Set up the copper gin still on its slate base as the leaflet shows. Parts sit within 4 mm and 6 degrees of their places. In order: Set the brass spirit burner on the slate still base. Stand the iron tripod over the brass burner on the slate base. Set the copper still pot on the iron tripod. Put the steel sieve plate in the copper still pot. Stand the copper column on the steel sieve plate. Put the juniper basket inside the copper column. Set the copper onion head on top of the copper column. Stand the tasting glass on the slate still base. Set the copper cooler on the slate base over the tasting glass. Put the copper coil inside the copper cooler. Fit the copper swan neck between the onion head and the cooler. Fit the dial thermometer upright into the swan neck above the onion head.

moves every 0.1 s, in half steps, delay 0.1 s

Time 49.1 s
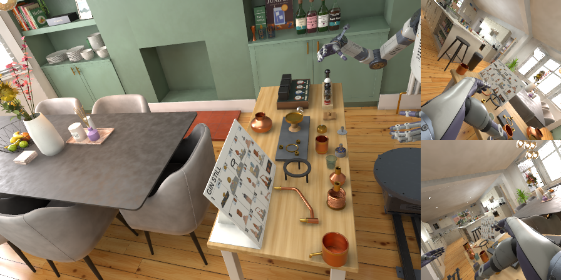C536 R623658599500522403407463492096t515488623i521606624m504606625r487607622l472604602e710705666 L630666457425522562564502577096t515512623i521394624m504394625r487393622l472396602e741708474

hold
Lm500502500
Li498500500m500519499r500511501l500502501
Li496500500m500544485r500542494l502524507
Li495500500m502554462r502563467l506554496
Lm502539457r503549448l507560468
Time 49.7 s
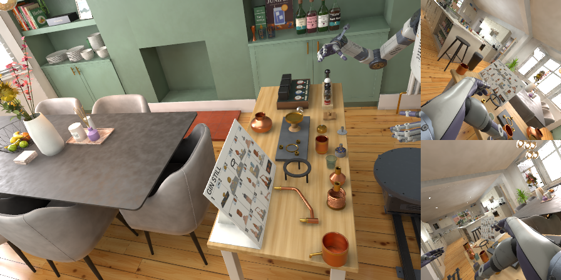C536 R623658599500522403407463492096t515488623i521606624m504606625r487607622l472604602e710705666 L630666457425522562564502577091t515512623i519395624m504418622r487411622l472403606e741708474

Li498500500m502516470l505537455
Ll501510466
Lm500501494
Lm500500496r500500498l500498495
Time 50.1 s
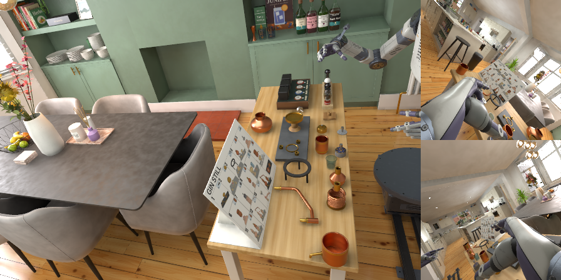C536 R623658599500522403407463492096t515488623i521606624m504606625r487607622l472604602e710705666 L630666457425522562564502577072t515512623i515395624m506456579r490460571l479462566e741708474

L498500501r500499496l501499497
L494500509500504500500
L484498520499508503500r500500498l500500499
L476498532498512504500r500500499
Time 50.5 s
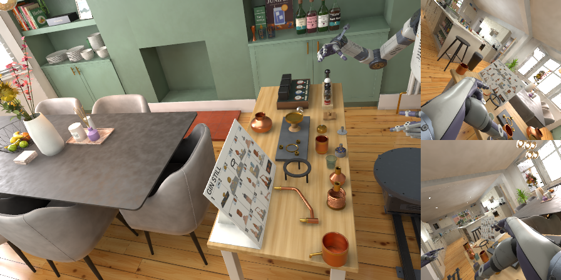C536 R623658599500522403407463492096t515488623i521606624m504606625r487607622l472604602e710705666 L630666458425522563565502576072t515512623i515394624m506456575r490460567l479461560e741708474

L466498546496518505500e465512490
L459494562496524505500e454516484
L455492577494530506500e445516481
L452488591491534508500e437514477
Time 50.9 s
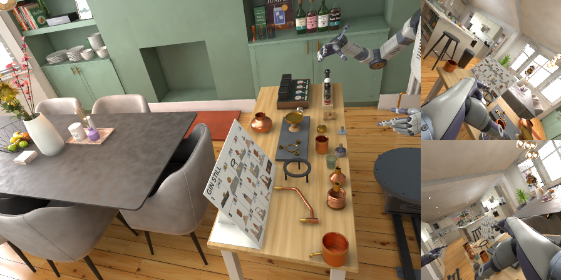C536 R623658599500522403407463492096t515488623i521606624m504606625r487607622l472604602e710705666 L624665467433521571573506568072t515512623i515394624m506456575r490460566l479461560e734711472

L452484603490536511500e430512476
L457482614486540511500e423508474
L461482620483542514500e416506474
L463484619476544518500e407502477
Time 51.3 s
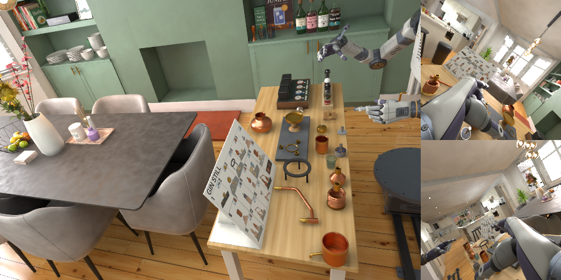C536 R623658599500522403407463492096t515488623i521606624m504606625r487607622l472604602e710705666 L615662489452522585587516546072t515512623i515394624m506456575r490460566l479461560e720713467

L462488618469544522500e398498478
L465490616465544527500e394490480
L471494614460544531500e393484482
L476498613455544534500e391474483
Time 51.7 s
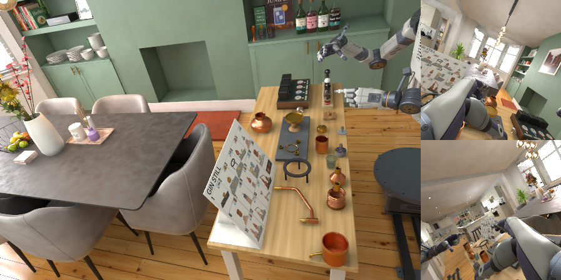C536 R623658599500522403407463492096t515488623i521606624m504606625r487607622l472604602e710705666 L609660514475535590593536512072t515512623i515394624m506456575r490460566l479461560e700713462

L482504605454542535500e397464481
L487510597452540536500e401456481
L490516588450540537500e407450482
L490522573450538537500e416444481
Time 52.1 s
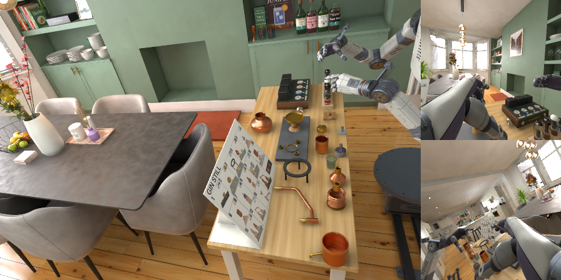C536 R623658599500522403407463492096t515488623i521606624m504606625r487607622l472604602e710705666 L606661536490559580578555469072t515512623i515394624m506456575r490460566l479461560e678706458

L489530560452534536500e425440480
L488534544454530535500e436440479
L485538529452530533500e445438481
L483538514454528532500e454436480
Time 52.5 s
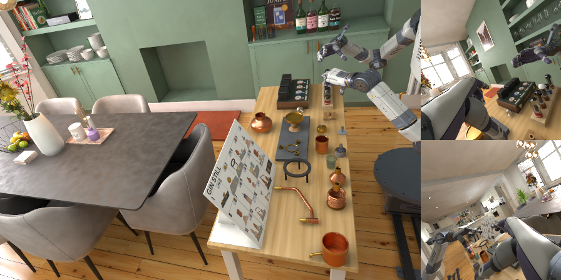C536 R623658599500522403407463492096t515488623i521606624m504606625r487607622l472604602e710705666 L604668548489581558551554433072t515512623i515394624m506456575r490460566l479461560e662694455

L481538503456524528500e463438479
L481536493461520525500e471442481
L479534485464518521500e477448484
L480532480469516518500e485454484
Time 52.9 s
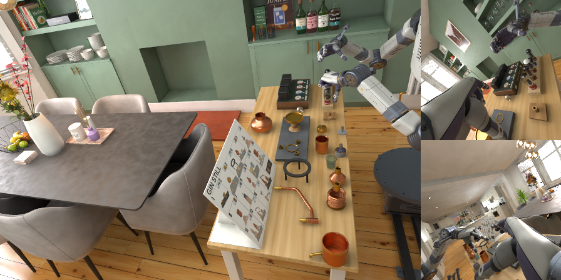C536 R623658599500522403407463492096t515488623i521606624m504606625r487607622l472604602e710705666 L599676548479592533527538412072t515512623i515394624m506456575r490460566l479461560e654681451

L480526477472512516500e489458486
L485522477477510512500e494466487
L486516478480508510500e495472489
L489512483485506507500e497480492
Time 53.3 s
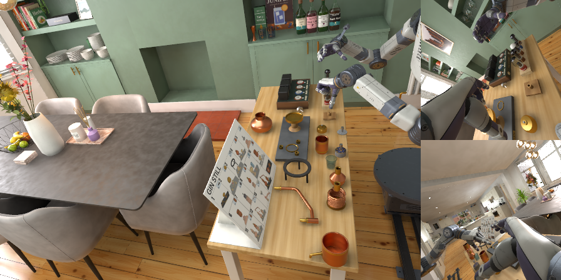C536 R623658599500522403407463492096t515488623i521606624m504606625r487607622l472604602e710705666 L595682543470594516515521403072t515512623i515394624m506456575r490460566l479461560e651672448

L492508488491504504500e498486494
hold
hold
hold
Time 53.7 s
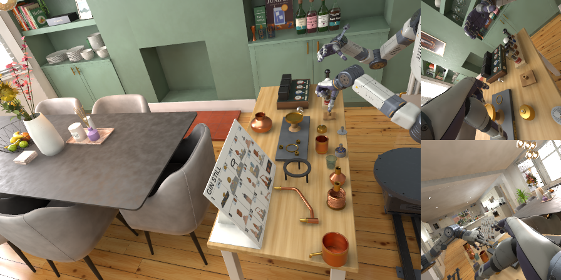C536 R623658599500522403407463492096t515488623i521606624m504606625r487607622l472604602e710705666 L593684540468594510511514402072t515512623i515394624m506456575r490460566l479461560e650669447

L500496500502492499500t500490502i500510502
L500492500506484498500t500488502i500511502
L500494500509476496500t500486501i500513501
L500500500511470495500t500490500i500510500
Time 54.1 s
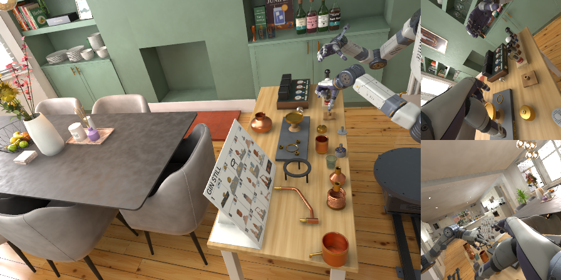C536 R623658599500522403407463492096t515488623i521606624m504606625r487607622l472604602e710705666 L593683540468594510516516403059t515504625i515403626m506456575r490460566l479461560e651669446

L500504500511466495500t500500499i500499500
L500508500513462494500t500489500i500512500m500500498r500500498l500500499
L500510500513462494500t500497500i500503500m500500499r499500500l501500500
L500514500514464496500i500501499r500500501
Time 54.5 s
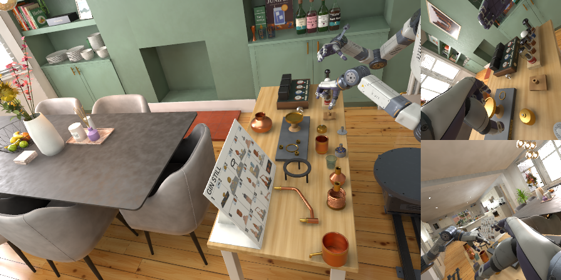C536 R623658599500522403407463492096t515488623i521606624m504606625r487607622l472604602e710705666 L593684540469595510539523411046t515495625i515411626m506456574r490460566l478461560e653670445

L501516502514464496500t500490499i500508499r500500499l500500499
L500518500513464494500t500501500i500499500m500500501r501500500l500501500
L500518500513462494500r500500501l500500501
L500518500513462494500r500500501l500500501
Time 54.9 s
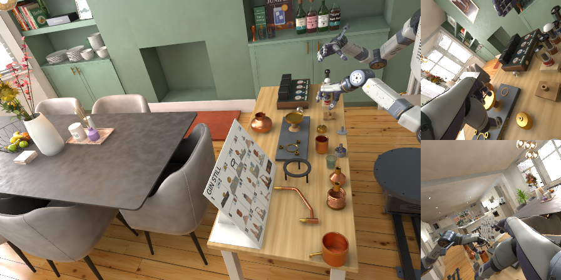C536 R623658599500522403407463492096t515488623i521606624m504606625r487607622l472604602e710705666 L593687540470595512562529427034t515487625i515419626m506456574r490460565l479461559e655673445

L500518500513464494500
L502518499513464494500
L502518499513464494500
L500516500511462495500
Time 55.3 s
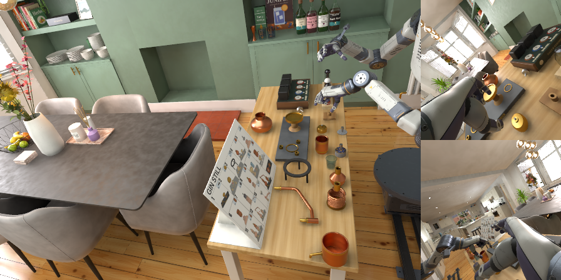C536 R623658599500522403407463492096t515488623i521606624m504606625r487607622l472604602e710705666 L593691540471595513580531448043t515493625i515414626m506456574r490460566l479461560e656680448

L500518500511462495500
L501518502513464494500
L500518500513464494500
L500518500513464494500
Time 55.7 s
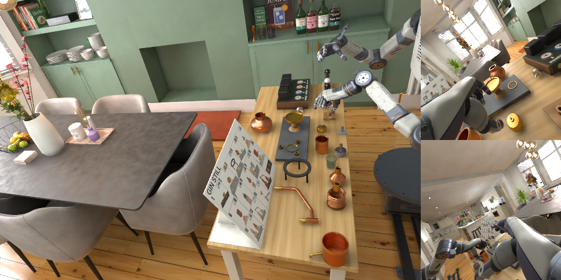C536 R623658599500522403407463492096t515488623i521606624m504606625r487607622l472604602e710705666 L594694540471595514591531475043t515493625i515414626m506456574r490460566l479461560e657689454

L500518500513464494500
L500518500511464495500
L500518500510462493500
L500518500512462492500
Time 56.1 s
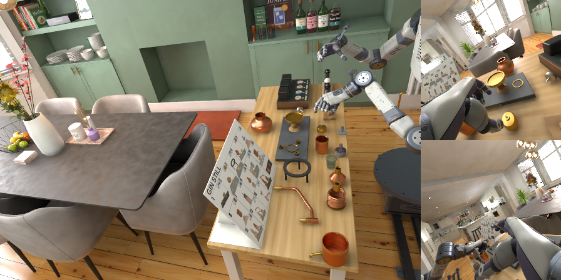C536 R623658599500522403407463492096t515488623i521606624m504606625r487607622l472604602e710705666 L594698540471595515596529502043t515493625i515414626m506456574r490460566l479461560e657697462

L500516500513464494500e496524538
L502516499513464494500
L500516500511464495500
L500516500513464494500
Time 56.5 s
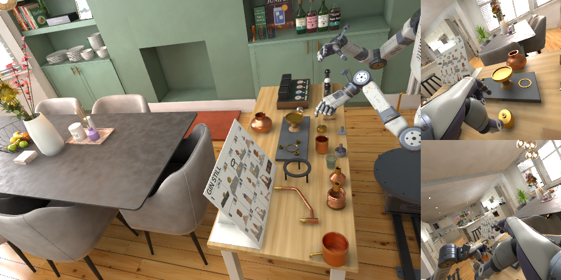C536 R623658599500522403407463492096t515488623i521606624m504606625r487607622l472604602e710705666 L594701540472594517593523529043t515493625i515414626m506456574r490460566l479461560e656702471

L500512500513464494500
L500512500513462494500
L500514500511464495500
L500516500511466495500
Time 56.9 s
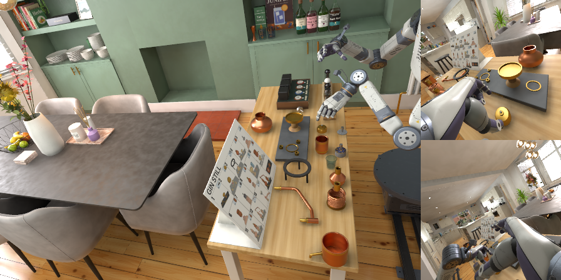C536 R623658599500522403407463492096t515488623i521606624m504606625r487607622l472604602e710705666 L594704540471594518582515555043t515493625i515414626m506456574r490460566l479461560e657707480

L500522500511468495500
L498528501510470493500e531538566
L498528501508470495500e547548584
L500526500508472495500e548540585
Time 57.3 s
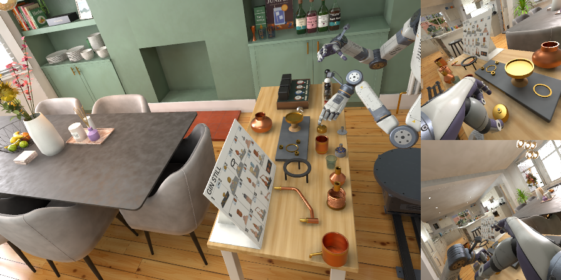C536 R623658598500522403407463492096t515488623i521606624m504606625r487607622l472604602e710705666 L593708540470594519568507573043t515493625i515414626m506456574r490460566l479461560e660712490

L500518500508476497500e534524564
L500514500506482498500e524514544
Le510506522
hold
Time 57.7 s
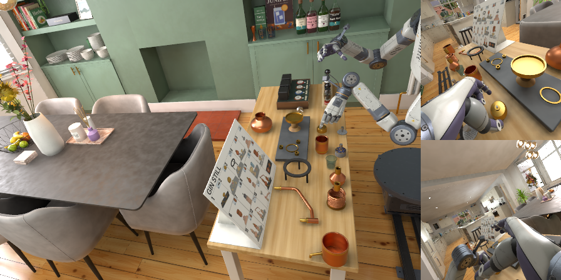C536 R623658599500522403407463492096t515488623i521606624m504606625r487607622l472604602e710705666 L593713540470593519554500584043t515493625i515414626m506456574r490460566l479461560e667719504

hold
L500500500
L500504500t500497500i500503500
L497518502
L495534503i500503500
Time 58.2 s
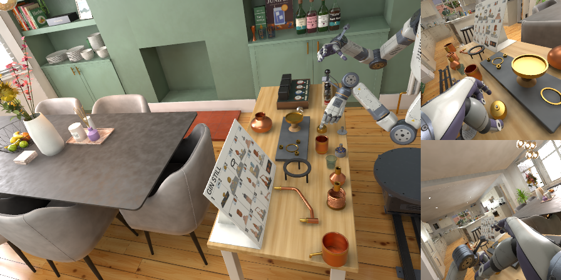C536 R623658599500522403407463492096t515488623i521606624m504606625r487607622l472604602e710705666 L593713540470593519554500584042t515492625i515414626m506456574r490460566l479461560e668719505

L495542503t500498500i500503500
L495538503500498500500t500498500
L497524502i500503500l500500499
Lt500486498i501515498m500500498r500500498l500500498
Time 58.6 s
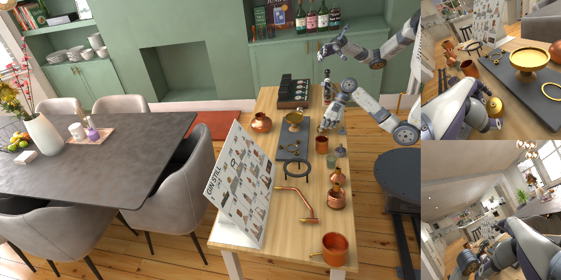C536 R623658599500522403407463492096t515488623i521606624m504606625r487607622l472604602e710705666 L592721541470593519553500585037t515489625i515418626m506456574r490460566l479461560e671720504

Lt500496499i500505499m500500499r500500499l500500499
Lt500502500i500495500m500500501l501500500
Lt500504500i499493500m500500501r500500501
hold
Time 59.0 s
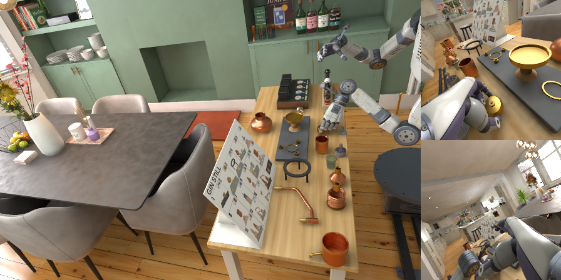C536 R623658599500522403407463492096t515488623i521606624m504606625r487607622l472604602e710705666 L592722541470593519553500585031t515485624i515423625m506456574r490460565l479461559e672721504

Lt500495500i500505500
Li500505500
Li500505500
Lt499500500i500505500
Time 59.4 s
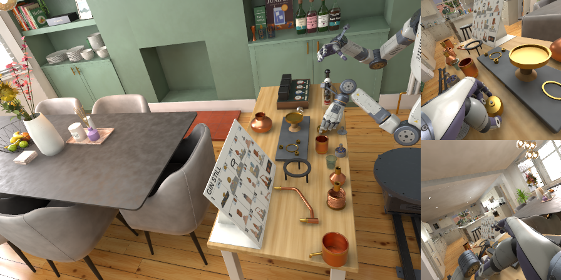C536 R623658599500522403407463492096t515488623i521606624m504606625r487607622l472604602e710705666 L592722541470593519553500585029t515484624i515422625m506456574r490460566l479461559e672721504

Lt500495500i501506500
Lt501487498i502512498m500500497r500500497l500499498
Lt502479496i502518496l500500497
Li502518496m500500497r500500497
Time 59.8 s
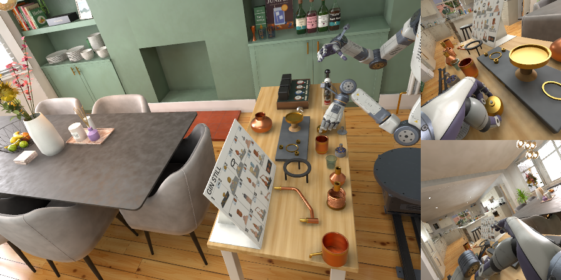C536 R623658599500522403407463492096t515488623i521606624m504606625r487607622l472604602e710705666 L592722541470593519553500585027t515483625i516424625m506456573r490460565l479461559e672721504

L497492499t502479495i502520495m500500497r500500497l501500498
L492476495m500500497r500500497l501499498
L480460487500498500500m500500497r500500497l501499498
L460450471500494500500m500500497r500500497l500500498
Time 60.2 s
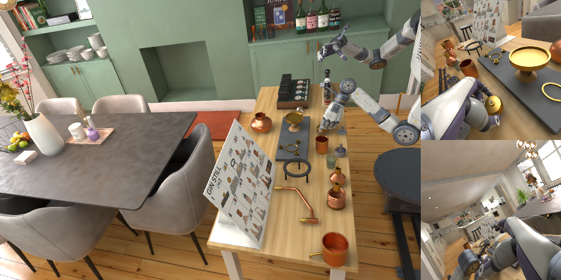C536 R623658599500522403407463492096t515488623i521606624m504606625r487607622l472604602e710705666 L591720541470593519553500585026t515481624i516425625m506456569r491460561l479460555e671720505

L441448457500490500500e442472495
L428456449500488500500m500500497r499499498l500500498
L422466443500486500500
L419478441500486500500t502479496m500499497r500499498l500499499
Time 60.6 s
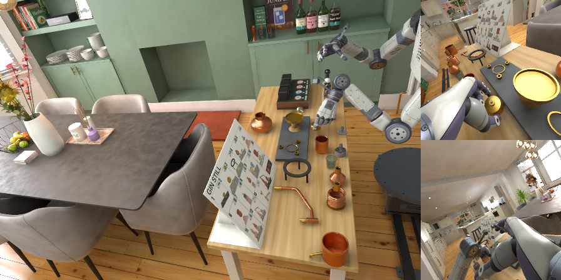C536 R623658599500522403407463492096t515488623i521606624m504606625r487607622l472604602e710705666 L580710533469593517548500588026t515481624i516425625m506456566r490460558l479460553e660715505

L417488439500484500500
L415496439498484501500
L417502439498486501500r499499499l500499499e456466488
L425510444499486503500e464468488
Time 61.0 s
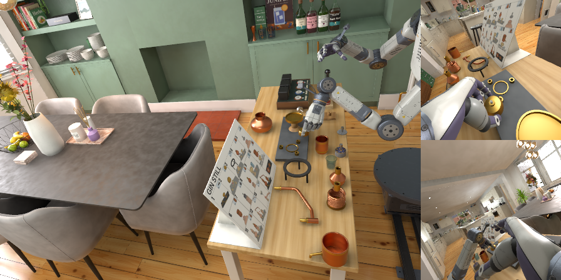C536 R623658599500522403407463492096t515488623i521606624m504606625r487607622l472604602e710705666 L563707521468594513538500593026t515482624i516425625m506455563r490459557l479459552e650708504

L436518453501488502500
L456524469501492502500i501520496r500498499
L474524481498496501500
hold
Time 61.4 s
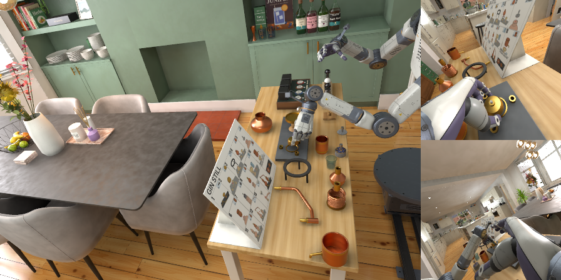C536 R623658599500522403407463492096t515488623i521606624m504606625r487607622l472604602e710705666 L550710511467594511530499595026t515482624i515425625m506455563r490458556l478458551e644703503

hold
hold
hold
L501510502
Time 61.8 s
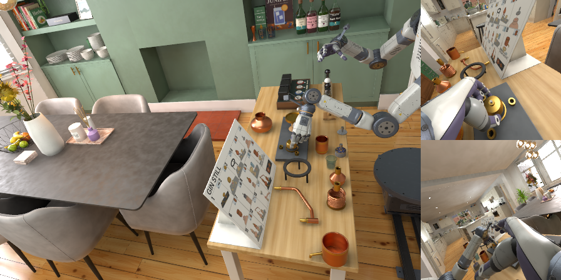C536 R623658599500522403407463492096t515488623i521606624m504606625r487607622l472604602e710705666 L548712510466593510529500596026t515481624i514425625m506455563r490457555l478458551e644702503

L502520503501500502500
L502524503
L501518502
L500512500
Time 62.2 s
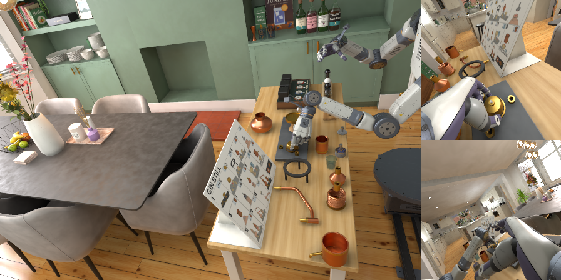C536 R623658599500522403407463492096t515488623i521606624m504606625r487607622l472604602e710705666 L549715511465593511530500596026t515481624i514425625m506455563r490457555l478458551e645704503

hold
hold
Lt501490498i502511498
L500500500t499500500i500501500
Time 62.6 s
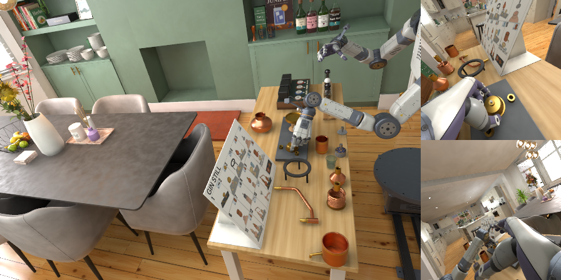C536 R623658599500522403407463492096t515488623i521606624m504606625r487607622l472604602e710705666 L549716511465593510529500596026t516481624i514425625m506455563r490457555l478458551e646704503

Lt500502500i500498500
L500496500t500504500i499496500
L503480498t500509500i500491500m500501503r500501502l500501501
L508460497m500501507r500504504l501503503
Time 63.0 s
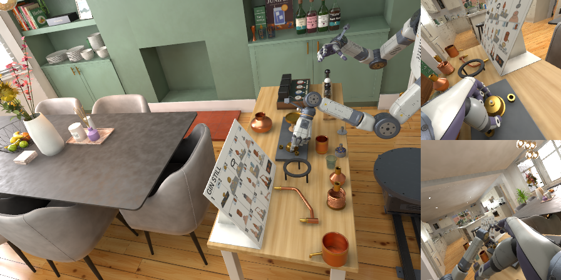C536 R623658599500522403407463492096t515488623i521606624m504606625r487607622l472604602e710705666 L549716511465593511529500596032t515485624i514421625m506455563r490457555l478458551e645704503

L508444497t500504500i501496500m500502507r500501505l501502505
L508436497i501500500m500500506r500501503
L503438498m500500505r500499505l500500502
L502452499l500500502e481480496
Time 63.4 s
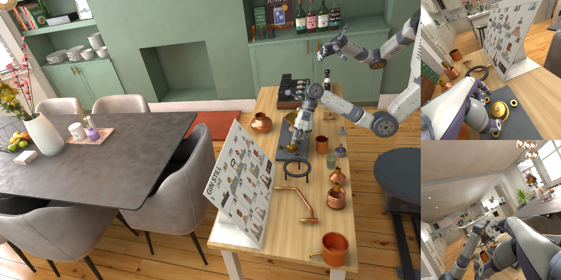C536 R623658599500522403407463492096t515488623i521606624m504606625r487607622l472604602e710705666 L550704510465593511529500596040t515491624i515415625m506457571r490459561l479461556e643702503

L500472500
Lr500500502l500500502
hold
Lr500501501l501500502
Lr500501501
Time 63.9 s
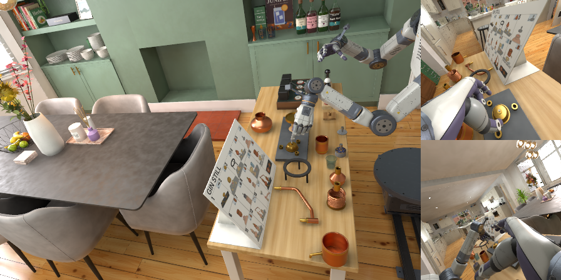C536 R623658599500522403407463492096t515488623i521606624m504606625r487607622l472604602e710705666 L551699510465593511529500596040t515491624i515415625m506457574r490459565l478461559e640699502

B500505500
B500513500
B500522500
B500531501
B500540501
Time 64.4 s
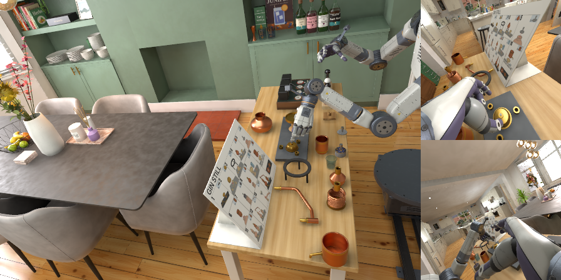C536 R622658595500522402407463492096t515488623i521606624m504606625r487607622l472604602e709705661 L549699506465593510529500596040t515491624i515415625m506457574r490460566l479461559e639699498

B500548501
B500554500
B500560500
B500564501
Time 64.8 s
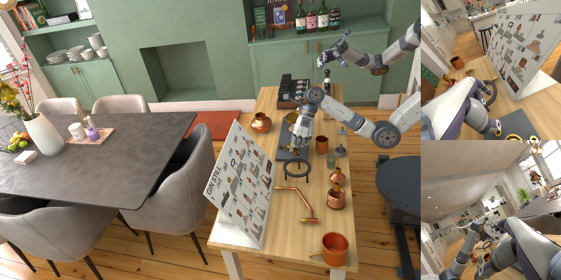C536 R616658576500522402407463491096t515488623i521606624m504606625r487607622l472604602e703705643 L544699487465593510529500596040t515491624i515415625m506457574r490460566l479461559e634699479

B500569501
B500572501
B501572501
B501572501
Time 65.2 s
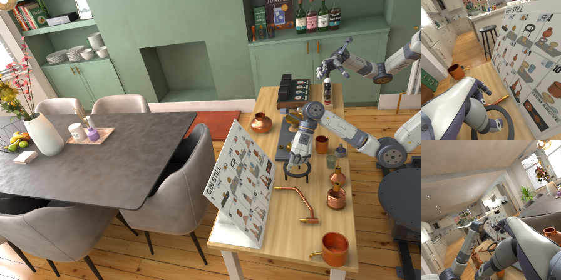C536 R608658548500522403407463491096t515488623i521606624m504606625r487607622l472604602e694705616 L535699459465593510529500596040t515491624i515415625m506457574r490460566l479461559e625699452

B500570501
B500568501
B500565501
B501561500
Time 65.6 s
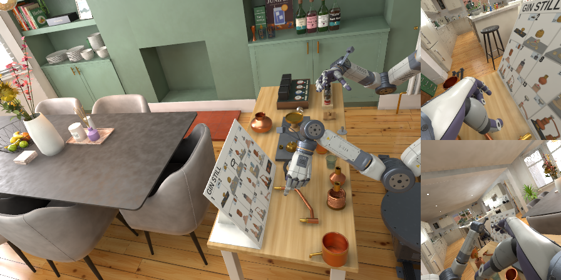C536 R599658520501522403407463491096t515488623i521606624m504606625r487607622l472604602e685705588 L527699430465593510529500596040t515491624i515415625m506457574r490460566l479461559e617699423

B501555500
B500548501
B500540501
B500532501
